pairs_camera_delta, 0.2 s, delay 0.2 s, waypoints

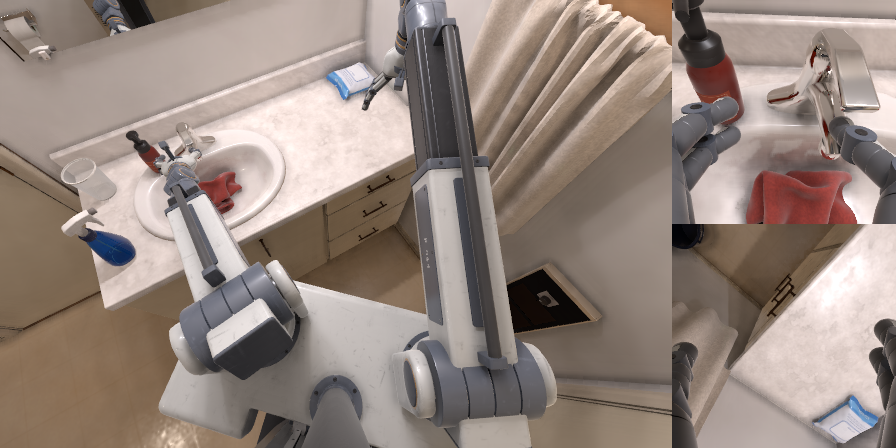R 148 -290 705, 0 44 90, -97 -22 11, 126, tips 0 -75 146, 12 74 147, -12 74 147. L -501 -216 903, -46 -47 75, 86 -45 24, 67, tips 0 43 145, 12 -41 147, -12 -41 146. Camera 1664, 0 -44 -90

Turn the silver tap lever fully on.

R: position x=+0 y=+0 z=+0 | L: position x=-10 y=-26 z=-13 rotation rx=+0.1 ry=+0.0 rz=-0.1 grip=+1 thumb thumb_x=+0 thumb_y=+0 thumb_z=+0 index index_x=+0 index_y=+0 index_z=+0 middle middle_x=+0 middle_y=+0 middle_z=+0
